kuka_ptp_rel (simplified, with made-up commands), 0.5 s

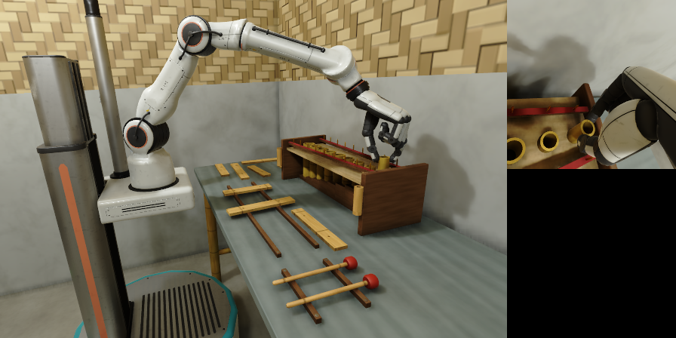R joints 29 31 79 -21 39 8, 716 -370 211, 1 0 -100, 77 -64 1, 11, tips 21 45 176, 22 89 178, 10 64 90, -14 60 80, -31 60 72. Torso joints 417. Base. Camera 111 -1031 434, 28 91 -29, 95 -31 -4

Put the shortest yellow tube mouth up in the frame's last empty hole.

PTP_REL {A1 -0.13, A2 1.94, A3 2.54, A4 -0.95, A5 -5.21, A6 3.79}
GRIP(0.0)
